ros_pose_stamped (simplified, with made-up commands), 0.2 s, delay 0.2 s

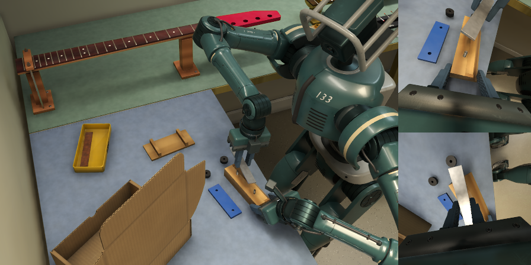R 347 47 88, 14 3 -99, -99 4 -14, 24. L 329 160 23, 12 -74 -66, -97 -22 6, 57. Base. Camera 772 829 1116, -24 -66 -72, -94 35 -1
right_pose: {position: {x: 0.3474, y: 0.0475, z: 0.0875}, orientation: {x: -0.690, y: 0.720, z: -0.039, w: 0.063}}
right_gripper: {position: 0.0237}
left_pose: {position: {x: 0.3289, y: 0.1601, z: 0.0229}, orientation: {x: 0.719, y: -0.561, z: 0.301, w: 0.277}}
left_gripper: {position: 0.0574}
base: {forward: 0.0000, left: 0.0000, turn_left: 0.000}

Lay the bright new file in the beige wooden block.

right_pose: {position: {x: 0.3222, y: 0.0826, z: 0.0752}, orientation: {x: -0.770, y: 0.633, z: -0.051, w: 0.066}}
right_gripper: {position: 0.0200}
left_pose: {position: {x: 0.3288, y: 0.1605, z: 0.0203}, orientation: {x: 0.718, y: -0.564, z: 0.302, w: 0.272}}
left_gripper: {position: 0.0536}
base: {forward: -0.0002, left: -0.0001, turn_left: 0.000}
